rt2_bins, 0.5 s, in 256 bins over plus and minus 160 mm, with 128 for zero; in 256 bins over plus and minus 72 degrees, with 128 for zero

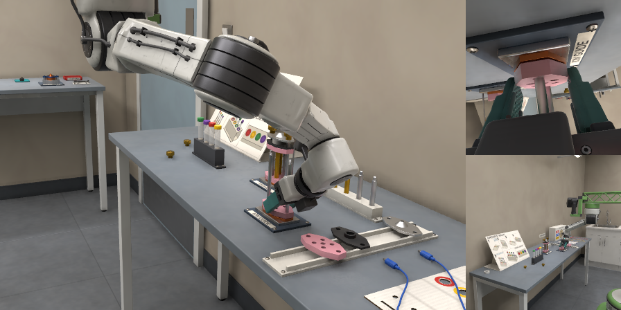R 671 -67 870, -5 76 -64, -100 -7 0, 50. Base. Camera 144 -970 1277, 39 88 -27, 92 -40 3

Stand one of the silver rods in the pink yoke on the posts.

0 128 128 132 128 128 128 93 128 128 128
